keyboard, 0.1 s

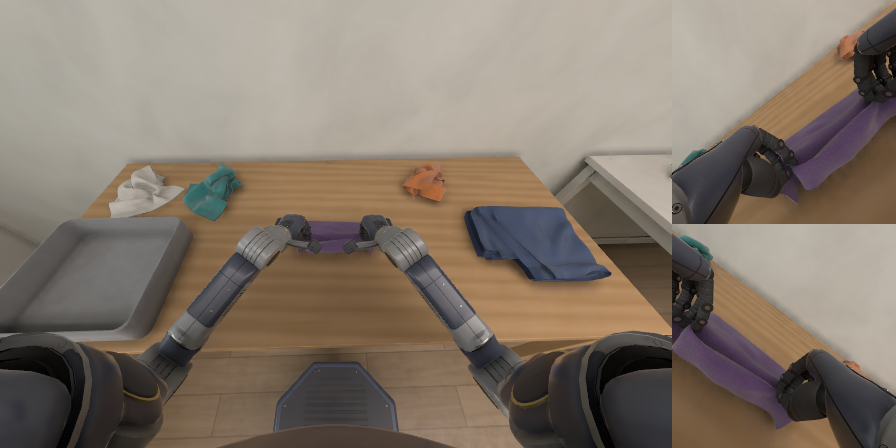R 87 560 381, -11 98 18, -11 -19 98, 0, tips 17 48 121, 20 61 126, 3 55 125, -12 50 122, -27 51 109. L -100 560 383, 11 98 17, -12 19 -97, 0, tips 17 -47 122, 30 -53 125, 5 -56 125, -12 -50 122, -27 -52 109. Base. Head 0 52. Camera 1427, 0 79 62, 100 0 0

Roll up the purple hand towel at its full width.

R> r6 s1 i1 L> r7 s1 i1
